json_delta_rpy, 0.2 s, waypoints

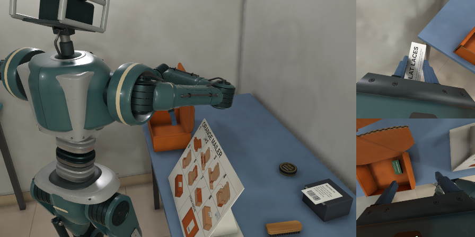R 440 -121 982, 16 -11 -98, -79 -60 -6, 99. L 568 330 992, 70 0 -71, -33 -89 -33, 38. Base. Camera -686 -723 1649, 79 40 -47, 44 -90 -2

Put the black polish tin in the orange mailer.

{"right": {"position": {"x": -35.8, "y": -33.0, "z": 43.0}, "rotation": {"roll": 1.1, "pitch": -1.2, "yaw": 0.5}}, "left": {"position": {"x": -0.2, "y": -0.3, "z": 0.0}, "grip": 0.30}, "base": {"forward": 0.1, "left": 0.1, "turn_left": 0.0}}
